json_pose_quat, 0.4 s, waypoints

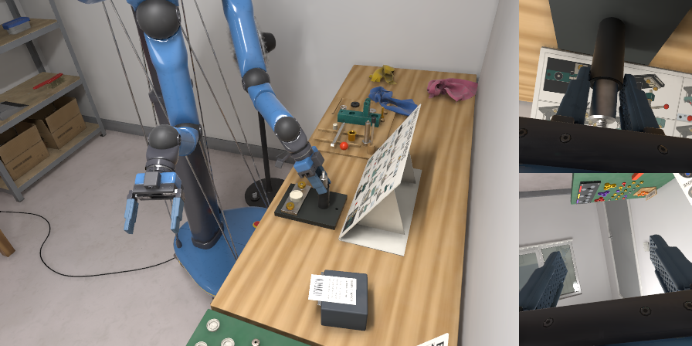R 279 -656 1107, 31 -85 -42, 94 34 0, 94. L 519 -161 886, 50 0 -86, 0 100 0, 35. Base. Camera 802 -1102 1717, -37 70 -61, 91 40 -10
{"right": {"position": [0.279, -0.656, 1.107], "rotation": [0.440, 0.484, 0.691, -0.307], "gripper": 0.094}, "left": {"position": [0.519, -0.161, 0.886], "rotation": [0.261, 0.000, 0.965, -0.001], "gripper": 0.035}, "base": [0.000, 0.000, 0.000]}

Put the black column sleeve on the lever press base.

{"left": {"position": [0.519, -0.161, 0.884], "rotation": [0.262, -0.002, 0.965, -0.001], "gripper": 0.058}}
